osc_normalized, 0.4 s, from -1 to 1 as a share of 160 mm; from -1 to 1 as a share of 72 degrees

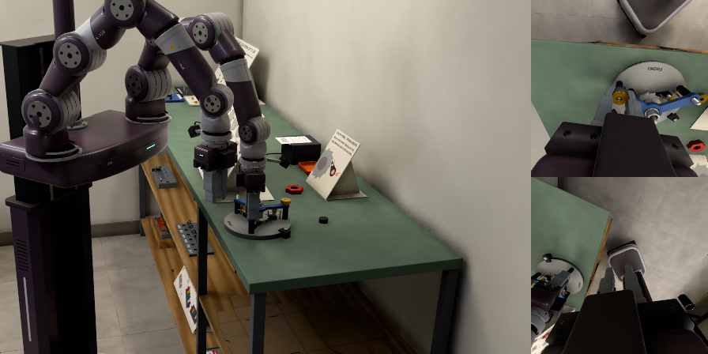R 446 -87 194, 0 0 -100, -24 -97 0, 21. L 436 122 74, 1 0 -100, -61 79 -1, 25. Base. Camera 1165 -1319 756, -41 85 -34, 89 45 4

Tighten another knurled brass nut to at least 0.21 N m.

[0.000, 0.000, 0.000, 0.000, 0.000, 0.000, 0.55, 0.001, -0.007, 0.000, 0.001, 0.005, 0.016, 0.14, 0.000, 0.000, 0.000]
